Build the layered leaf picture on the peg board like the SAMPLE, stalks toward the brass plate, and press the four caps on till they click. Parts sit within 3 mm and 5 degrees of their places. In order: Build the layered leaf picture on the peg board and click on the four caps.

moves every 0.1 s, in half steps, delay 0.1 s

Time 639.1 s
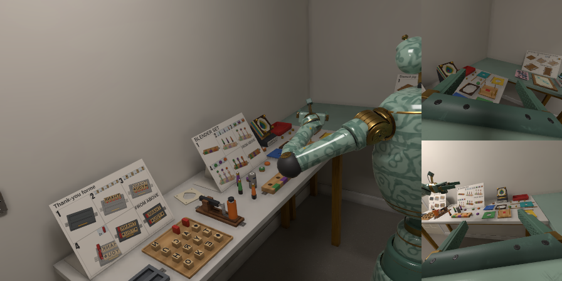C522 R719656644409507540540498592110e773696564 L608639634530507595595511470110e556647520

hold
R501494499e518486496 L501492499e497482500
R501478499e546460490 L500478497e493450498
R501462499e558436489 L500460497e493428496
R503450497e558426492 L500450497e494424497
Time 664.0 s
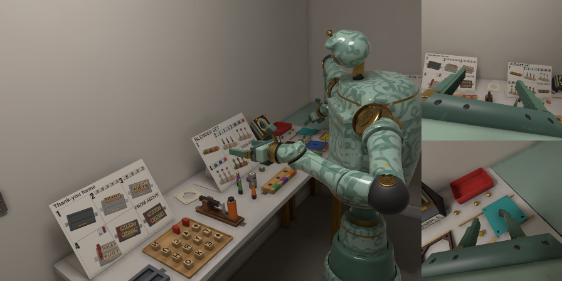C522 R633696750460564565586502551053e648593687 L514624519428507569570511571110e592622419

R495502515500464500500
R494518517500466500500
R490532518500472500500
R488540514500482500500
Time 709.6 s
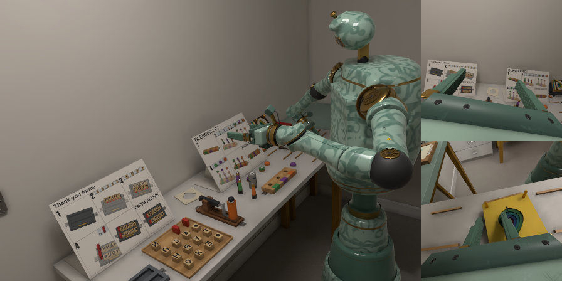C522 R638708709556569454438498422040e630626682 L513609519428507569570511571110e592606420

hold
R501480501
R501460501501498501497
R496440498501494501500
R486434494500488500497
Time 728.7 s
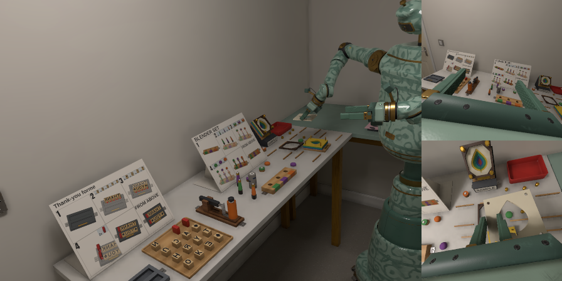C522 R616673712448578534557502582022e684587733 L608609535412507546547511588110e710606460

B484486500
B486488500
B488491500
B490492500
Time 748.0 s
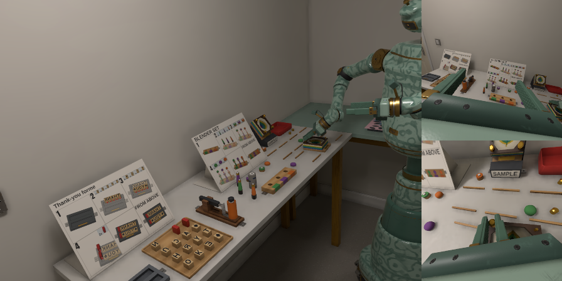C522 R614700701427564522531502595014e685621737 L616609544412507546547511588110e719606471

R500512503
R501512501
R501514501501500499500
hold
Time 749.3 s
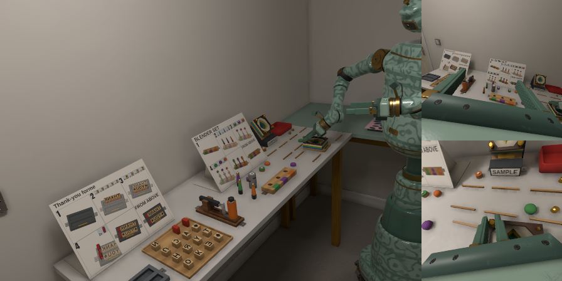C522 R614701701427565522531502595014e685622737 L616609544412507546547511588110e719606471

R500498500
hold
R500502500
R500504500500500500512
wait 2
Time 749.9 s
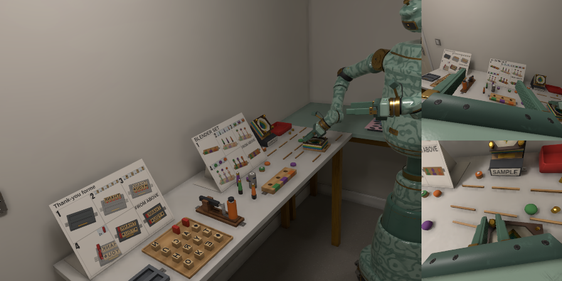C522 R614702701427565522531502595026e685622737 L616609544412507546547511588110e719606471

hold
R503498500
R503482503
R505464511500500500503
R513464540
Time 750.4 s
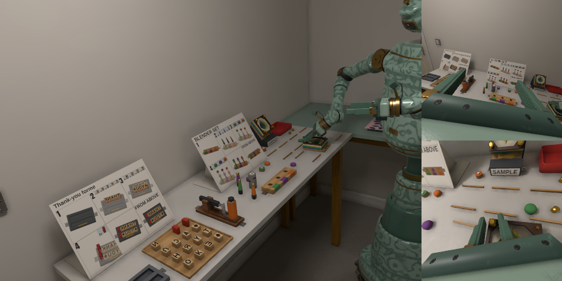C522 R614701701427565522531502595026e686621737 L616609544412507546547511588110e719606471

R525478570
R534490591
R537496600
R537498603
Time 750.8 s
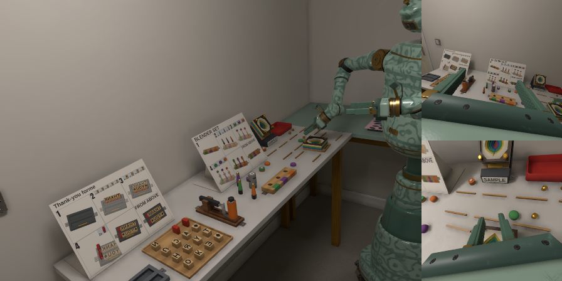C522 R619695714427565522531502595029e689608742 L616609544412507546547511588110e719606471

R536504601
R527520590
R517538573
R505544545
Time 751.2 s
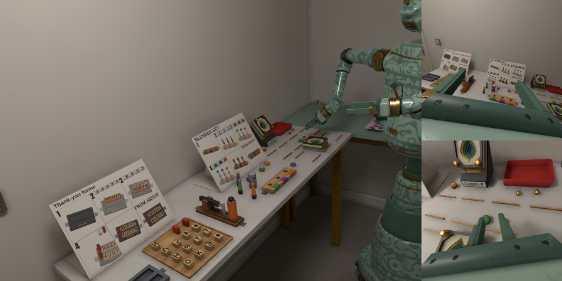C522 R626697735427565522531502595029e692598744 L616609544412507546547511588110e719606471

R498540521
R497524506
hold
hold
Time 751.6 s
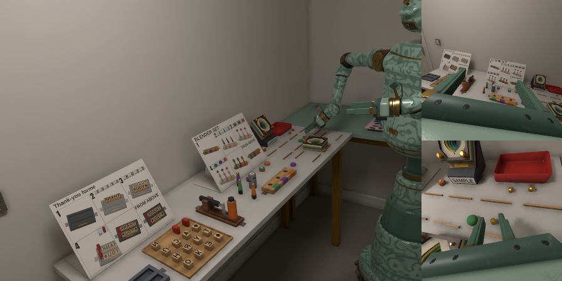C522 R626705741427565522531502595029e692603743 L616609544412507546547511588110e719606471

hold
R491508503
R484516507
R483520505
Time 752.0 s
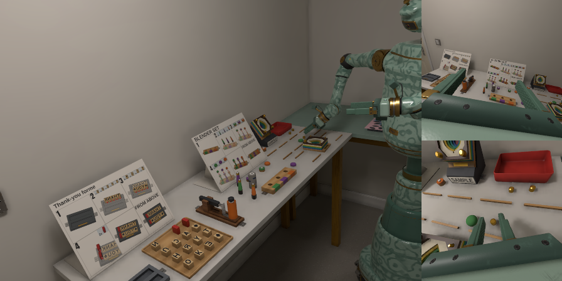C522 R625707741427564522531502595029e692604743 L616609544412507546547511588110e719606471

R486520502
R493520501
R497520500
R500518500
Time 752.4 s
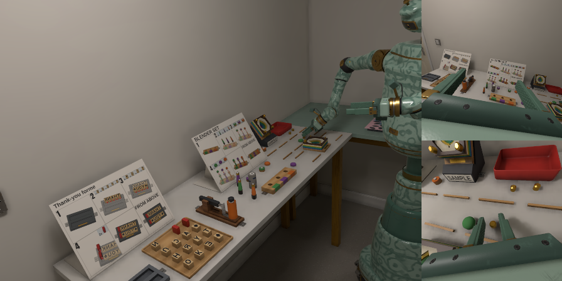C522 R622711742427565522531502595029e691610742 L616609544412507546547511588110e719606471

R500514500
R501508501
R500504500
hold
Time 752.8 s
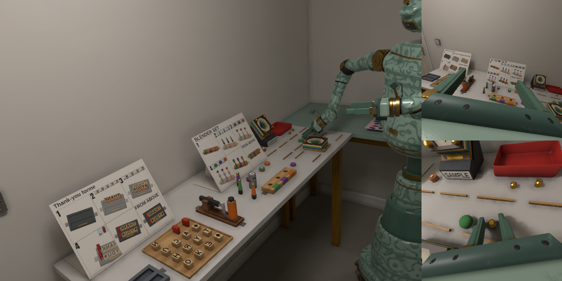C522 R622714742427564522531502595029e691613741 L616609544412507546547511588110e719606471

R500500500
R501500499500500500470
hold
hold
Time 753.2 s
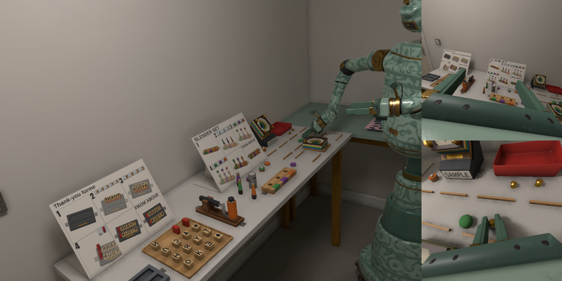C522 R622714742427564522531502595015e691613741 L616609544412507546547511588110e719606471

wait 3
R501482501
R500464503
R500444503
R501434499
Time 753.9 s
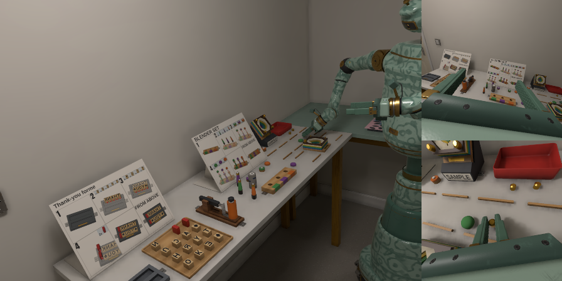C522 R623710742427565523531502595015e691609742 L616609544412507546547511588110e719606471

R509434480
R515442458
R524468436
R532494420
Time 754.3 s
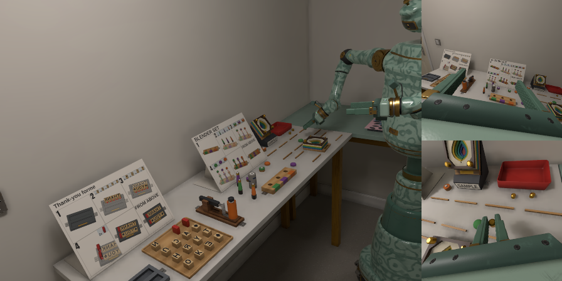C522 R624697738427565523531502595015e692597744 L616609544412507546547511588110e719606471

R535508420
R530508430
R523506445
R515504461
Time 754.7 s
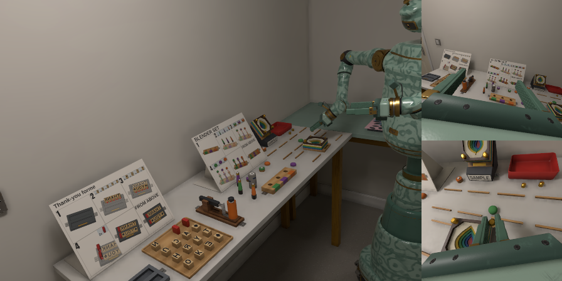C522 R631697722427565523531501595015e692601744 L616609544412507546547511588110e719606471

R508502479
hold
hold
hold
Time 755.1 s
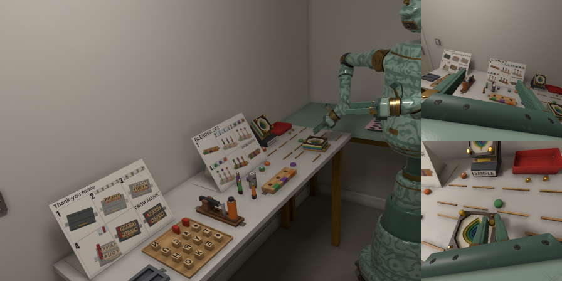C522 R633697717427565522531502595015e692603743 L616609544412507546547511588110e719606471

R490500504
R483502508
R477504508
R477504508
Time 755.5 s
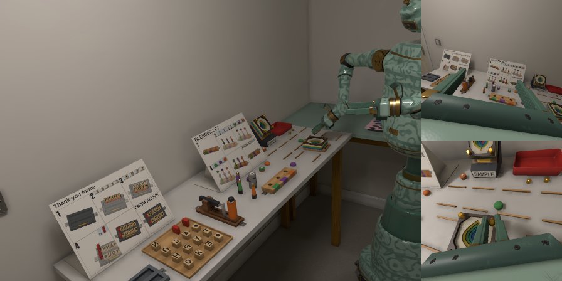C522 R631698718427565522531502595015e692604743 L616609544412507546547511588110e719606471

R481504507
R487504504
R493506501
R499508501
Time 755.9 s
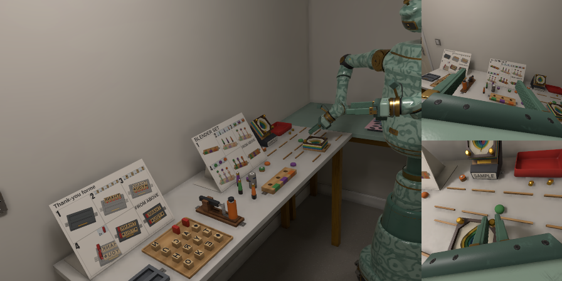C522 R627699719427565522531502595015e691605743 L616609544412507546547511588110e719606471

R500510500
R501512499
R500512500
R501512501
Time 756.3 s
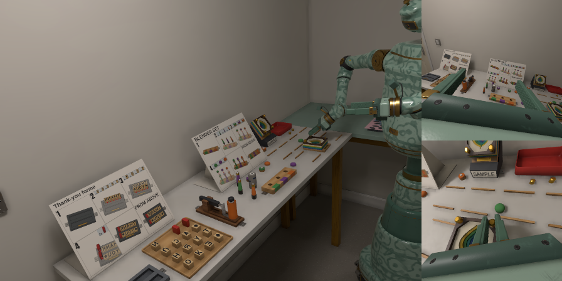C522 R627701719427565522531502595015e691607743 L616609544412507546547511588110e719606471

R501512501
R501512501
R501514501
hold
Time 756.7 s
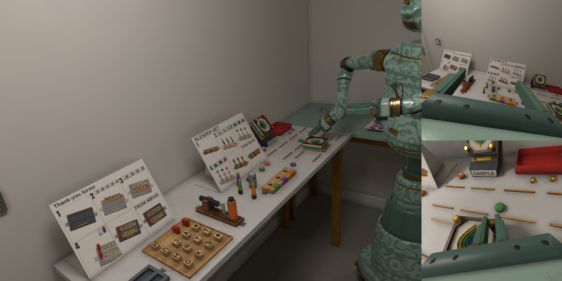C522 R627702719426564522530502595015e691609742 L616609544412507546547511588110e719606471

hold
R500506503
R500500503
R500496503
R500494503
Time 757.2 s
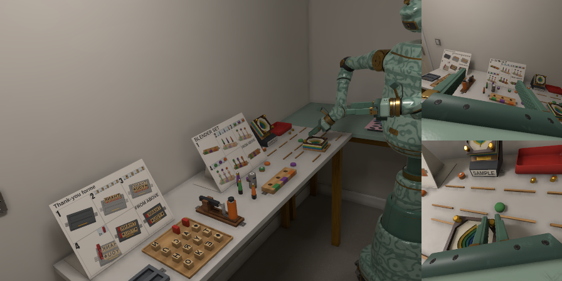C522 R627702719427564522530502595015e691609742 L616609544412507546547511588110e719606471

hold
hold
hold
R501500499
R501502499500500500512
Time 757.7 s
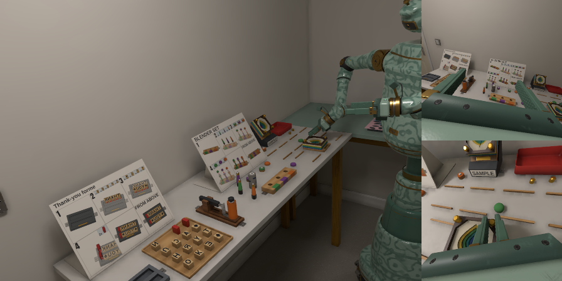C522 R627702719427565523531501595015e691608742 L616609544412507546547511588110e719606471

R501502499
hold
hold
R500498500
R500482503
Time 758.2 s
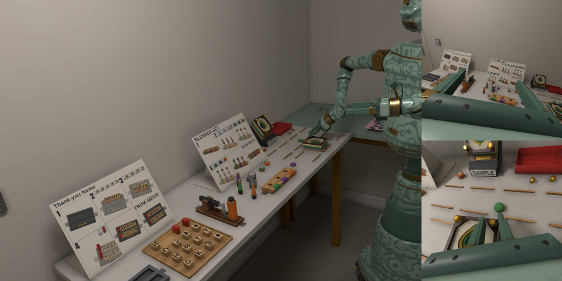C522 R627702719427565523531501595027e691609742 L616609544412507546547511588110e719606471

R497468508500502500503
R489466532500508500500
R480472557500514500500
R471484580500520500500
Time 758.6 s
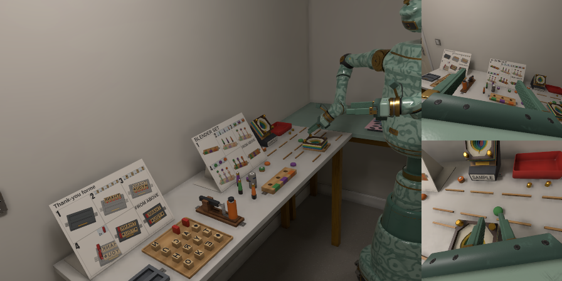C522 R626697722428565524533501594030e691604743 L616609544412507546547511588110e719606471

R467494593500524500500
R465498597500526500500
R466500595500526500500
R466502595500526500500
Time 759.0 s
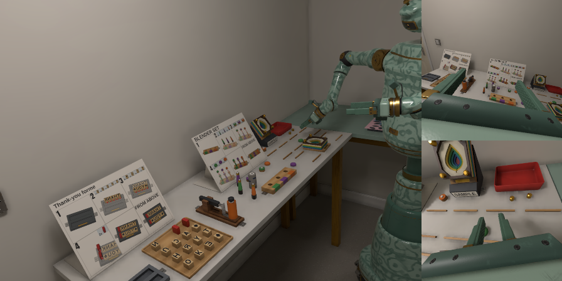C522 R619696741433565536548501588030e691601743 L616609544412507546547511588110e719606471

R468506594500524500500
R470522578500520500500
R474538557500514500500e479546487
R482542533500508500500e481544485
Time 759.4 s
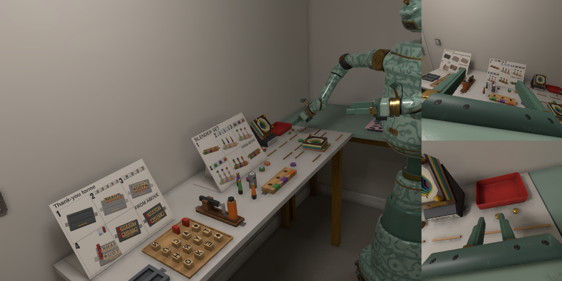C522 R611698760440565546562502578030e689606742 L616609544412507546547511588110e719606471

R490534515
R498522504
hold
hold
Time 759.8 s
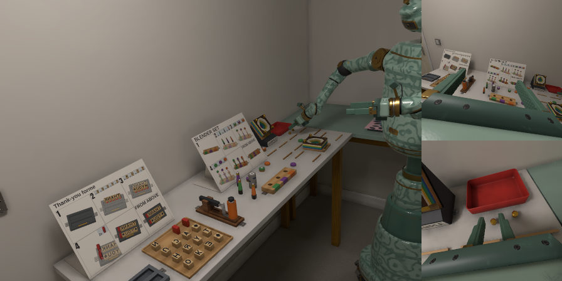C522 R609705765441565548565502576030e686613740 L616609544412507546547511588110e719605471

R494510506
R488518511
R486522511
R488520508
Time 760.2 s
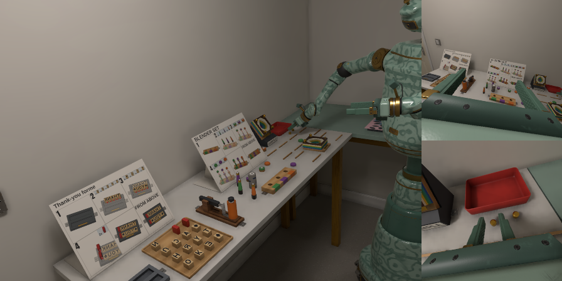C522 R607707766441565549565502576030e685615739 L616609544412507546547511588110e719605471

R494520503
R500520500
R500518500
R500514500
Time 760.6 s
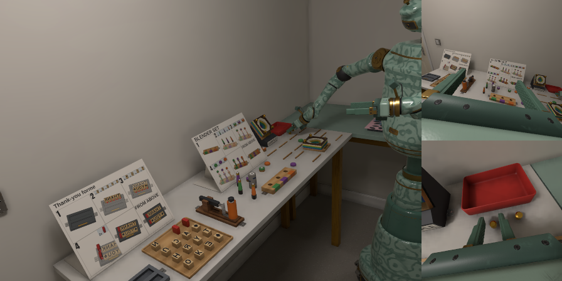C522 R606712767441565548565502576030e684620737 L616609544412507546547511588110e719605471

R500508500
R501504499
hold
hold
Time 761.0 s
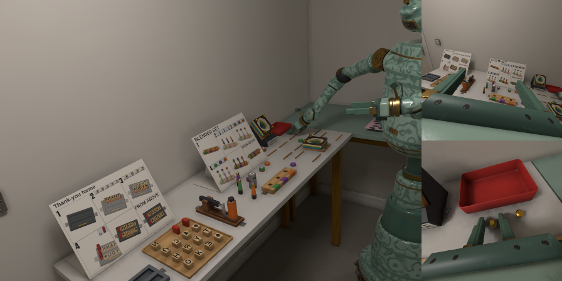C522 R606714767441565549565502576030e683622736 L616609544412507546547511588110e719605471

R500500500500500500470
hold
hold
hold
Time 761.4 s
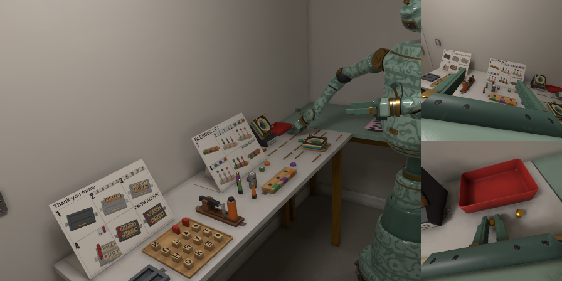C522 R606714767441565549565502576015e683622736 L616609544412507546547511588110e719605471

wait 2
R501480501
R503460503
R501440501
R502430496
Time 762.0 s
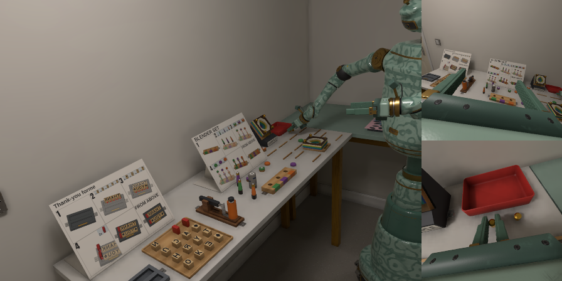C522 R606709767441565549565502576015e684619738 L616609544412507546547511588110e719605471

R511432473500496500500
R520446448500492500500
R529470426500490500500
R536492410500488500500
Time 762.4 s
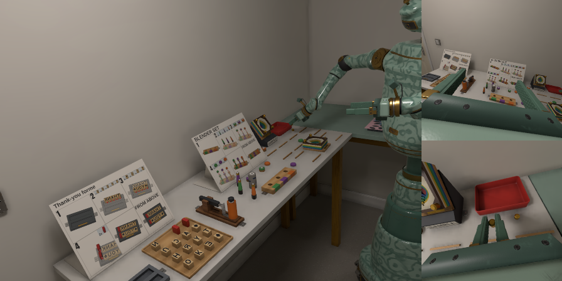C522 R609696760440565547562501578015e688606742 L616609544412507546547511588110e719605471

R538502403500486500500
R539504402500486500500
R539504402500486500500
R539504402500486500500
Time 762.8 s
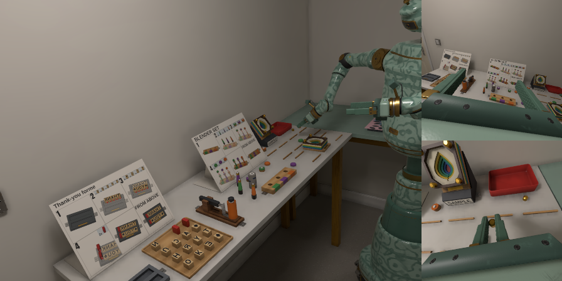C522 R617696739436565541554501584015e689603743 L616609544412507546547511588110e719605471

R538504403500486500500
R538506403500486500500
R538504403499486501500
R539504402499486501500
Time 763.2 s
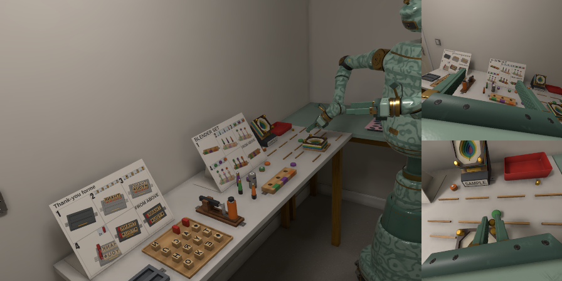C522 R625696719432565534545501589015e690607742 L616609544412507546547511588110e719605471

R538504403500486500500
R536504405500486500500
R535502412500486500500e495550483
R530502422500488500500e491546481
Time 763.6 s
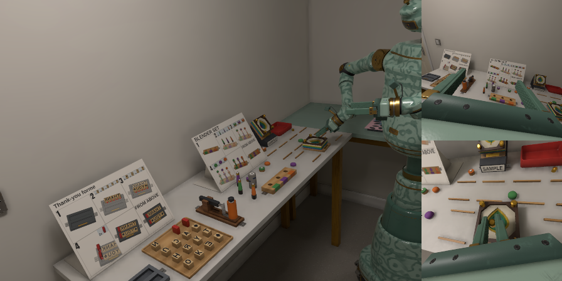C522 R633697698429565527536501593015e689616740 L616609544412507546547511588110e719605471

R523502440500492500500e496540484
R518502458500494500500
R509500478
hold
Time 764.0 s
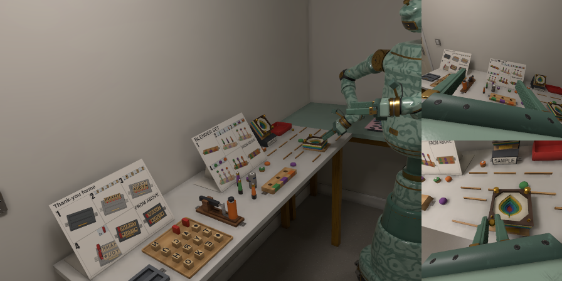C522 R638697687427565522531501595015e689625737 L616609544412507546547511588110e719606471

R500500500
hold
R499500501
R491502505
R483502508
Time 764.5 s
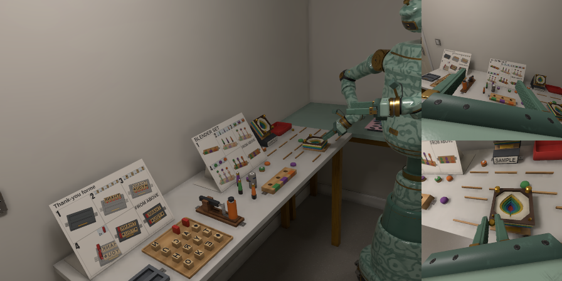C522 R638697687427565522530501595015e689626736 L616609544412507546547511588110e719606471

R477504511
R477504511
R481504507
R486504505
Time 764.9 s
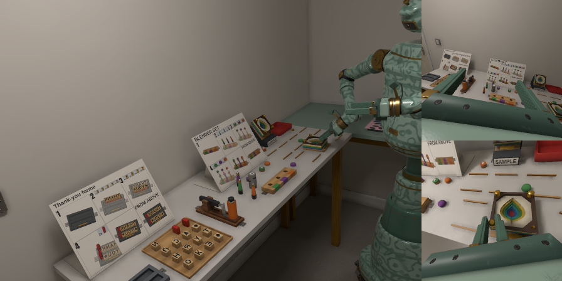C522 R633698689427565522530501595015e687625736 L616609544412507546547511588110e719606471

R493506504
R499506501
R501510499
R503512500
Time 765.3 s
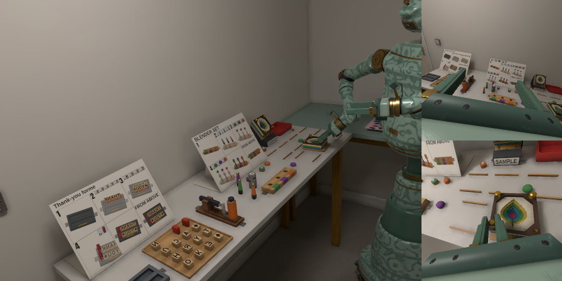C522 R632700689427565522530501595015e687625736 L616609544412507546547511588110e719606471

R503512500
R501514501
R501514501
R501514501
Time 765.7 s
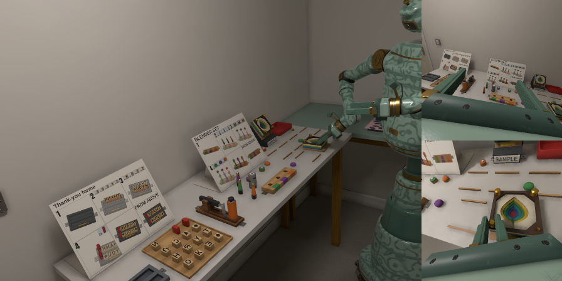C522 R632702689427564522530501595015e687627735 L616609544412507546547511588110e719606471

hold
hold
hold
R501506501
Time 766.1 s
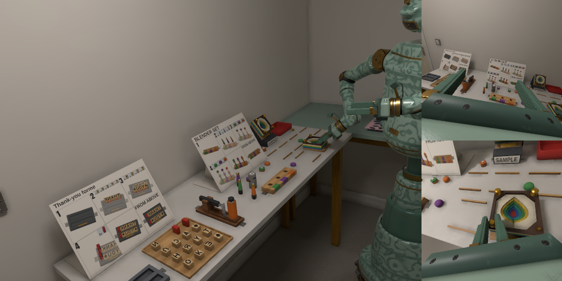C522 R632702689426564523530501595015e687627735 L616609544412507546547511588110e719606471

R501500501
R501496501
R501494501
hold
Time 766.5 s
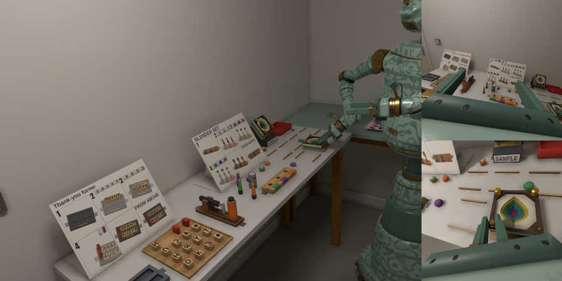C522 R632702689427565522530502595015e687627735 L615609544412507546547511588110e719606471

hold
R500496500
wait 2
R500500500
R500504500501500501512
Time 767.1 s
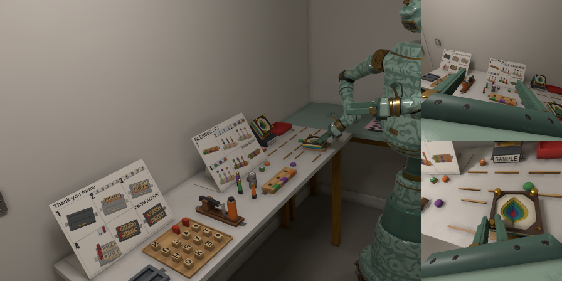C522 R632702689427565522530502595015e687626736 L616609544412507546547511588110e719606471

hold
R501502501500500500500
hold
R501496501
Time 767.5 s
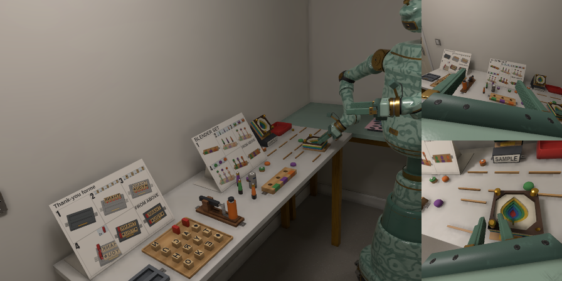C522 R632702689427565522531502595027e687627735 L616609544412507546547511588110e719606471

R500480503
R500466511500502500503
R493466539500506500500
R488476572500510500500
